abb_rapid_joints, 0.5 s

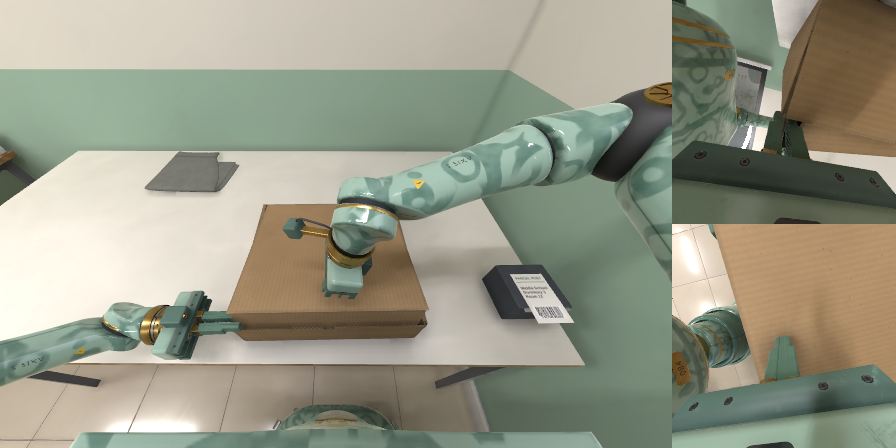R joints 107 18 -107 121 -113 70 -7, 348 14 167, 0 25 -97, 100 1 1, 0. L joints 26 74 -68 109 -23 65 -153, 294 190 123, 2 -100 1, 100 2 -4, 7. Torso joints 313. Base. Head 0 49. Camera 154 0 566, 66 0 -75, 0 -100 0
T_ROB_R: MoveAbsJ [107.1,18.4,-107.2,121.2,-112.7,69.7,-7.2], vmax, fine, tool0;
T_ROB_R: g_MoveTo 0.0;
T_ROB_L: MoveAbsJ [26.4,74.0,-68.1,109.2,-23.0,65.2,-153.2], vmax, fine, tool0;
T_ROB_L: g_MoveTo 6.5;
Set_torso [312.9];
Set_base [0.0,0.0,0.0];
Set_head [0.0,48.8];

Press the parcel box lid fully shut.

T_ROB_R: MoveAbsJ [107.1,18.4,-107.3,121.2,-112.8,69.7,-7.2], vmax, fine, tool0;
T_ROB_R: g_MoveTo 0.1;
T_ROB_L: MoveAbsJ [25.4,77.3,-67.2,105.6,-24.3,73.3,-156.8], vmax, fine, tool0;
T_ROB_L: g_MoveTo 8.2;
